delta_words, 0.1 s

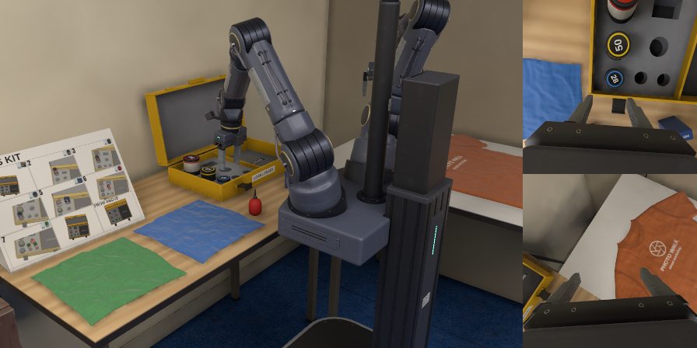R 436 477 1931, 5 89 45, 100 -2 -8, 110. L -104 655 1675, -7 100 5, 63 0 78, 62. Base. Camera 778, 0 38 92, 100 0 0

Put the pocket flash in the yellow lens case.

R left 33 down 15 near 18 tipnear 2 ccw 9 L right 10 up 1 near 14
